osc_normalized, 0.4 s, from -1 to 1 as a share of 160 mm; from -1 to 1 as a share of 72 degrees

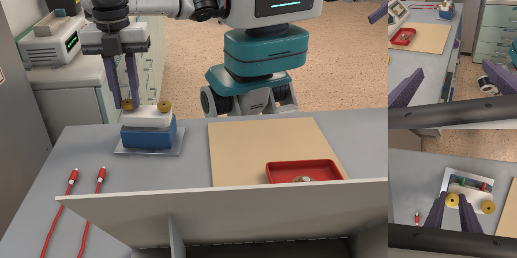R 396 -539 106, 0 0 -100, 34 94 0, 27. L 450 110 188, -8 -82 -56, -100 4 9, 128. Camera 1065 -589 449, -80 24 -55, 32 95 -6

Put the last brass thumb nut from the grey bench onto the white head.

[0.009, 0.012, 0.003, 0.003, 0.000, -0.645, 0.71, 0.000, 0.000, 0.000, 0.000, 0.000, 0.000, -1.00]
